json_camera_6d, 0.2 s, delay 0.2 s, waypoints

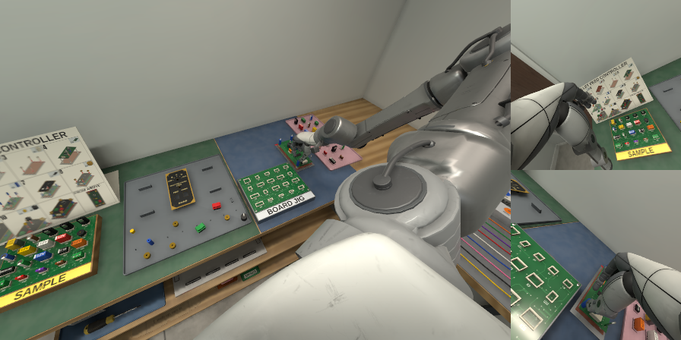R 183 -58 801, -2 64 77, -58 -64 51, 11, tips 15 32 135, 16 70 135, 7 48 79, -11 43 71. L -600 63 236, 0 66 75, 63 58 -51, 104, tips 9 10 133, 25 -112 135, 6 -113 135, -11 -113 131. Base. Head -39 48. Camera 637, 0 -66 -75
{"right": {"position": [0.183, -0.058, 0.801], "rotation": [-0.817, 0.431, -0.383, -0.577, -0.638, 0.510], "gripper": 0.011, "thumb": [0.015, 0.032, 0.135], "index": [0.016, 0.070, 0.135], "middle": [0.007, 0.048, 0.079], "ring": [-0.011, 0.043, 0.071]}, "left": {"position": [-0.600, 0.063, 0.236], "rotation": [0.773, -0.474, 0.421, 0.634, 0.578, -0.514], "gripper": 0.104, "thumb": [0.009, 0.010, 0.133], "index": [0.025, -0.112, 0.135], "middle": [0.006, -0.113, 0.135], "ring": [-0.011, -0.113, 0.131]}, "base": [0.000, 0.000, 0.000], "head": [-0.686, 0.844]}

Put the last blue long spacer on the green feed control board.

{"right": {"position": [0.062, -0.063, 0.776], "rotation": [-0.816, 0.430, -0.386, -0.577, -0.634, 0.514], "gripper": 0.011, "thumb": [0.015, 0.032, 0.134], "index": [0.016, 0.070, 0.135], "middle": [0.007, 0.047, 0.080], "ring": [-0.011, 0.043, 0.071]}, "left": {"position": [-0.600, 0.064, 0.236], "rotation": [0.773, -0.475, 0.420, 0.634, 0.579, -0.513], "gripper": 0.104, "thumb": [0.009, 0.010, 0.133], "index": [0.025, -0.112, 0.135], "middle": [0.006, -0.113, 0.135], "ring": [-0.011, -0.113, 0.131]}, "base": [0.000, 0.001, 0.000], "head": [-0.684, 0.844]}
